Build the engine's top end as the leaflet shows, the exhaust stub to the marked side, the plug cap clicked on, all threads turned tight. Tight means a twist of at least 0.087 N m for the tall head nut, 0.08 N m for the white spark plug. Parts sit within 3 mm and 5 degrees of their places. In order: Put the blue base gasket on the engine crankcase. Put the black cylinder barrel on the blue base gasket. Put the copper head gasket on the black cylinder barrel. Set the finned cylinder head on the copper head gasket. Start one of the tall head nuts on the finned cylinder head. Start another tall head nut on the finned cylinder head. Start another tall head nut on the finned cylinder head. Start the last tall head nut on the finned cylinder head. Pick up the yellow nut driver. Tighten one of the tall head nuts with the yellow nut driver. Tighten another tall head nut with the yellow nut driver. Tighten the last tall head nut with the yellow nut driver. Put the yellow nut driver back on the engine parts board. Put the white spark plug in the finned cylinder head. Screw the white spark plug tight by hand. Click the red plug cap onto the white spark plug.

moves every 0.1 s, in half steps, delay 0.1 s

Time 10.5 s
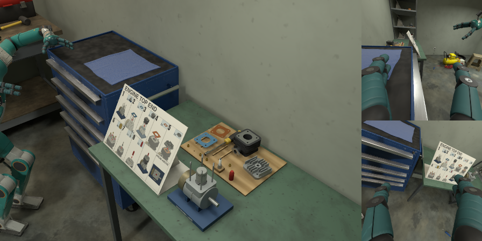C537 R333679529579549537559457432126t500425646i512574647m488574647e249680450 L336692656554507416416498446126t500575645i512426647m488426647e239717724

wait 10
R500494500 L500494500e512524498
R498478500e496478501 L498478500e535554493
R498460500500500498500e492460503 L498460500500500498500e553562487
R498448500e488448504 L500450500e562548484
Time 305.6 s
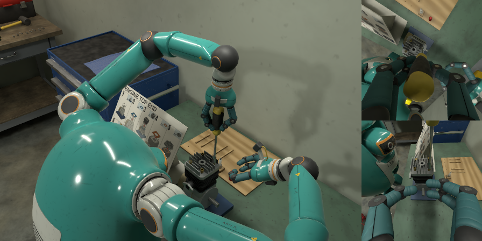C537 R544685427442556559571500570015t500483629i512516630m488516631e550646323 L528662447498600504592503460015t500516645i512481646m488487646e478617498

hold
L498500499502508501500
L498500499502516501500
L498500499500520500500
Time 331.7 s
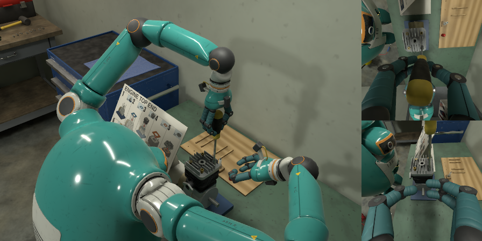C537 R544685427442556559571500570015t500483629i512516630m488516631e550645323 L528666449499600499588501547017t500517645i512484646m488482646e469605495

L499500502502612501500e514524517
L501500502502612501500e510516509
L501500502502612501500
L500500500502612501500
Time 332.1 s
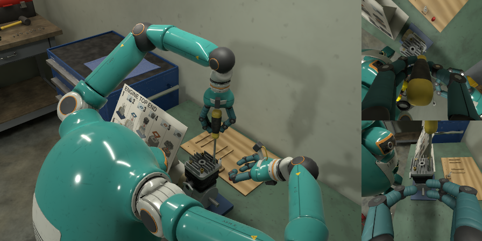C537 R544685427442556559571500570015t500483629i512516630m488516631e550645323 L528666449499600500597500477017t500517645i512484646m488482646e472610499

L502502501502612501500
L502502501502614501500e514524510
L502500501501614502500
L502500501501612502500
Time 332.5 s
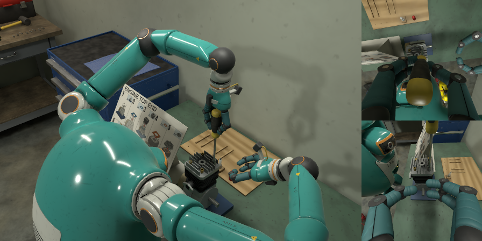C537 R544686427442556559571500570015t500483629i512516630m488516631e550646323 L528666449500600500539500408017t500517645i512484646m488482646e475616502

L502500501500612500500
L502502501500612500500
L500502500501612502500
L501500498501612502500e504508499
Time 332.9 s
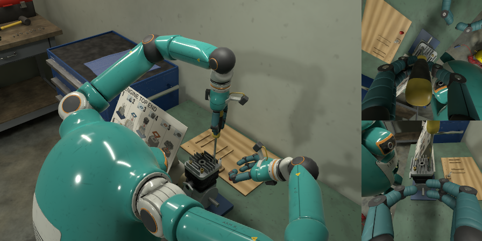C537 R544685427442556559571500570015t500483629i512516630m488516631e550646323 L529666449500600500458500409017t500517645i512484646m488482646e478622503

L502500499502614501500e501498498
L502502499502614501500e500502500
L501502498499612502500e503510503
L501500498499612502500e498498501
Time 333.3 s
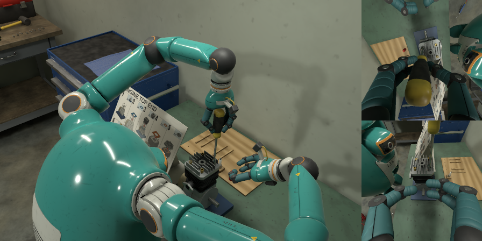C537 R544685427442556559571500570015t500483629i512516630m488516631e550646323 L529666449500600501405501470017t500517645i512484646m488482646e479623503

L501502498501614502500
L501502498502614501500e508512500
Re500502500 L499502498502606501500
L498502499502566501500
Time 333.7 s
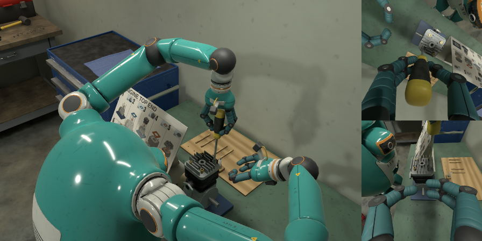C537 R544686427442556559571500570015t500483629i512516630m488516631e550646323 L529666449501600500413501550017t500517645i512484646m488482646e480625503

L500502500499524502500
hold
L500502500500500500500
hold
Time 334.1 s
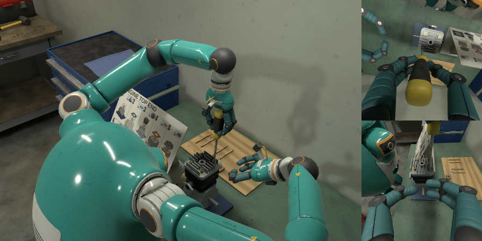C537 R544685427442556559571500570015t500483629i512516630m488516631e550646323 L529666449500600500425500566017t500517645i512484646m488482646e481626503

hold
Lt500485494i500512496m500512496
L500502500500490500500t500495498i500504499m500504499
L502500501500452500500t500501500i500499500m500499500
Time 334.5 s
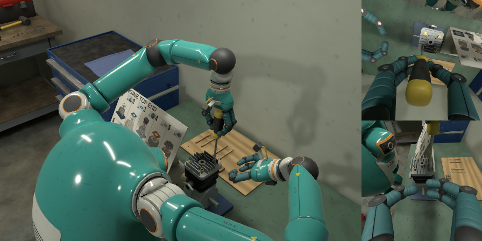C537 R544685427442556559571500570015t500483629i512516630m488516631e550646323 L529666449501600500425501566018t500517645i512484646m488482646e481626504

L502500501500410500500t500502500i500498500m500498500
L501502502499390498500t500503500i500497500m500497500
L499500502499388498500t500503500i500496500m500497500e484474497
Re500500500 L499498502499388498500t500503500i500496500m500498500
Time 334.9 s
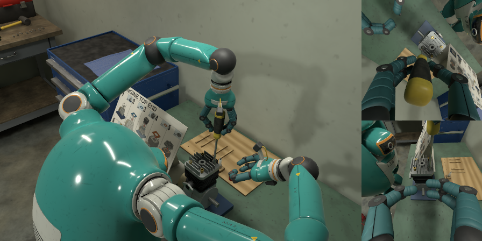C537 R544686427442556559571500570015t500483629i512516630m488516631e550646323 L529666449501600500400501508024t500521645i512481646m488479646e480624503

L499498502499386498500t500503500i500497500
L499502502498386499500i500498500m500499500e485474495
L500498500498388499500i500498500
L498498501499388498500t500501500
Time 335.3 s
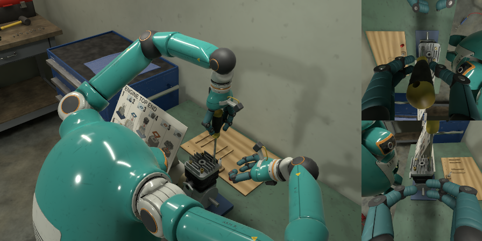C537 R544685427442556559571500570015t500483629i512516630m488516631e550646323 L529666449500600501427500431030t500524645i512477646m488477646e476618502

L498500501499388498500m500499501
L498498499498388499500e481468486
L498498499498388499500
L498498499499388498500
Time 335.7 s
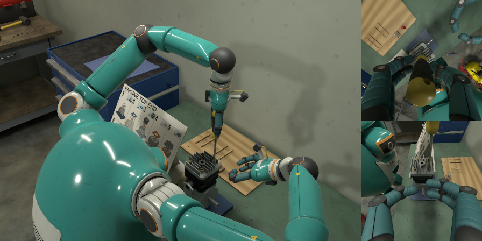C537 R544685427442556559571500570015t500483629i512516630m488516631e550646323 L528666449499600500502500400031t500525645i512476646m488476647e473612500

L498500499499388498500
L500500500498388499500e482468478
L498500499498388499500
L499498498498388499500
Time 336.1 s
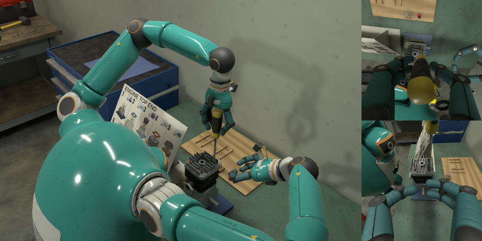C537 R544685427442556559571500570015t500483629i512516630m488516631e550645323 L528666449500600500575500434031t500525645i512476646m488476647e469605496

L499500498498386499500
L501500498498388499500e482470468
Re501506498 L501498498498388499500
L501498498501388498500e487480473
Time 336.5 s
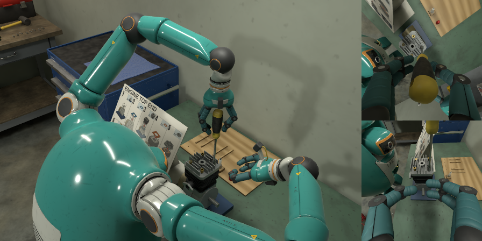C537 R544685427442556559571500570015t500483629i512516630m488516631e550645323 L528666449499600499599501511031t500525645i512476646m488476647e465599490

L501500498500388500500e494492486
Re500500500 L501500498498388499500e499498496
L502500499498388499500t500497501i500503501m500505500e500500500
L501498498499388498500t500496501i500504501m500506500e500500500
